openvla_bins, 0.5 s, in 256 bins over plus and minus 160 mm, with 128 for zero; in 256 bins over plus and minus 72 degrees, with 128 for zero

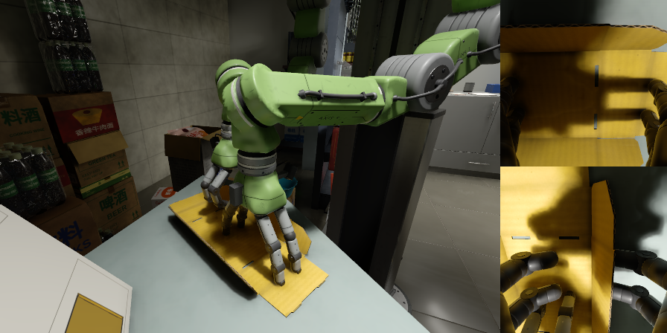R -40 81 531, -6 95 31, 75 -16 64, 45, tips 18 -30 131, 18 31 131, -18 31 131, -18 -30 130. L 13 142 417, 1 93 38, 62 29 -73, 126, tips 19 74 147, 18 -74 147, -18 -74 147, -18 74 147. Base. Camera 304, -2 -92 -38

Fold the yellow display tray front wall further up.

105 136 109 128 128 128 90 128 128 128 128 128 128 128 128 128 128 128 128 128 128 128 128 128 128 237 128 128 128 128 128 128 128 128 128 128 128 128 128 128 128
